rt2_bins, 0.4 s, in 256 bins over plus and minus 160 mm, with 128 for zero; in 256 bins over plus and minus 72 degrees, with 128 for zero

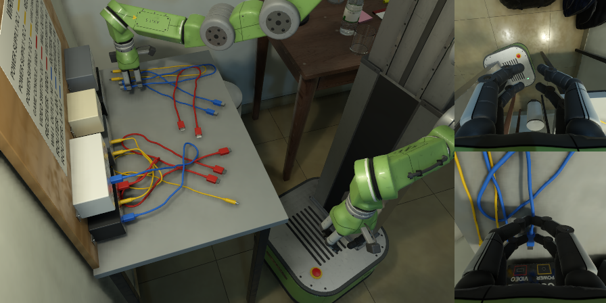R 462 -605 29, 0 0 -100, 32 95 0, 0, tips 19 -2 145, 18 6 145, -18 12 146, -18 -11 144. L 279 197 51, 0 0 -100, 94 -35 0, 20, tips 18 18 147, 18 -18 147, -18 -18 147, -18 18 147. Base. Camera 708 363 841, -34 -53 -78, -84 54 0

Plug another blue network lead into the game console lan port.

0 128 128 150 128 128 128 254 128 128 128 128 128 128 128 128 128 128 128 128 128 128 128 128 128 128 215 128 128 128 128 128 128 128 128 128 128 128 128 128 128 128
